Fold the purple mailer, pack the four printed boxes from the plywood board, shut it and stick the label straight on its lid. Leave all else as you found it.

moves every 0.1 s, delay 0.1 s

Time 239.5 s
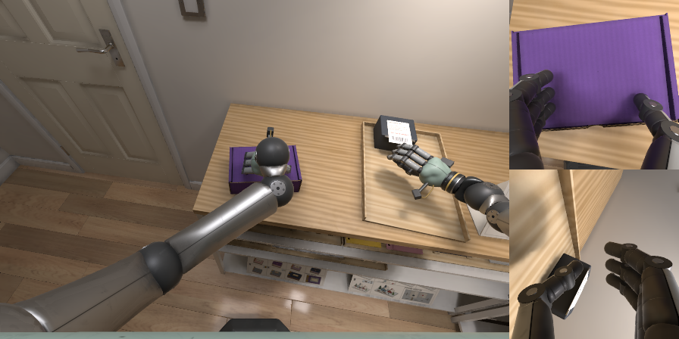C553 R617654381446526580456410499028t500477645i523521646m500522647r477522646e636584263 L508657369497587550599511488100t500560644i523443647m500443647r477442646e454624283 E500553

R527498513490511517500 Lr500500501
R526497512490511517500 Lt500499501
R520497509493508513500 Lr500501501
R509498504497504506500
hold
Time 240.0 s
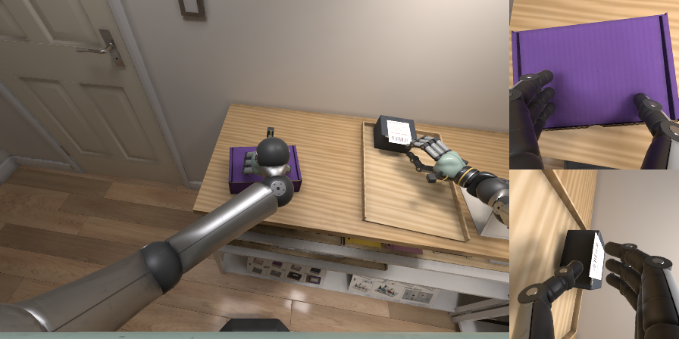C553 R632653388454524585488403521028t500477645i523521646m500522647r477522646e632590267 L508657369497587550599511488099t500560645i523443647m500443647r477442647e454624283 E500553

hold
hold
hold
L499502499
L499503499
hold
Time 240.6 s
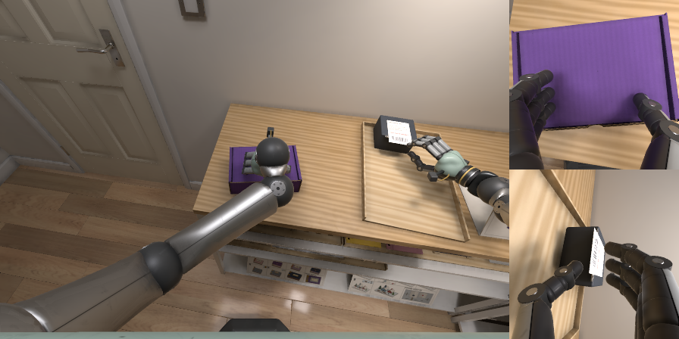C553 R632653388454524586489403521028t500477645i523521646m500522647r477522646e632590267 L509657369497587550599511488099t500559645i523443647m500443647r477442647e454624283 E500553

L498503500
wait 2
R494502505t500503500i500497500m500496500r500497500 L498492500t500497500i500502500m500502500r500504500
R490505510t500504500i500496500m500495500r500496500 L498481500t500493500i500506500m500505500r500507500
R490504512t500504500i500496500m500495500r500496500 L498474504499502501500t500490500i500509500m500509500r500509500
R491501511t500504500i500496500m500495500r500496500 L497474509498505502500t500490500i500511500m500511500r500511500
